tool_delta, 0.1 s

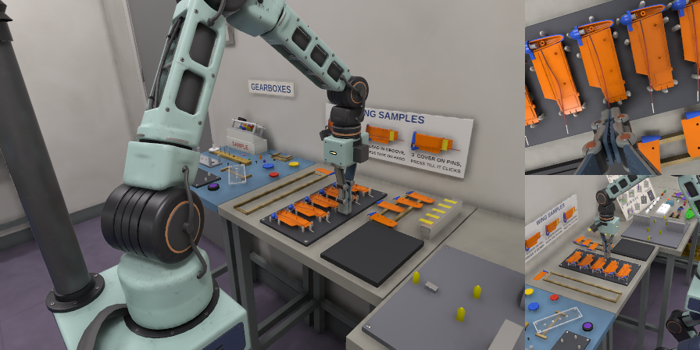R 177 398 730, 0 100 0, 76 0 65, 0. Base. Camera 423, -3 38 92, 100 7 0

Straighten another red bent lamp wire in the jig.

R496500499500500500500 B500500500
